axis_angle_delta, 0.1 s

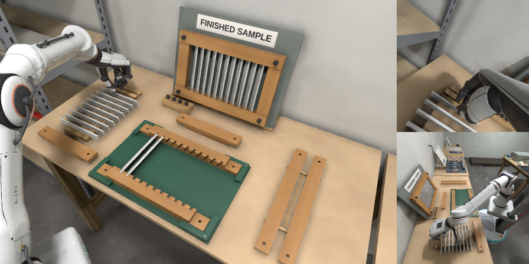R 524 629 72, 0 -1 -100, 90 43 -1, 8, tips 21 52 177, 34 81 178, 8 81 178, -14 57 94, -31 55 85. Base. Camera 283 -320 736, 40 58 -71, 82 -57 0

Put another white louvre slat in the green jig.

position: 0.0 -0.1 0.0; rotation: 0.90 0.04 -0.44 0.4; gripper: 0.7; ring: 0.0 0.0 0.0; little: 0.0 0.0 0.0
base: 0.0 0.0 0.0
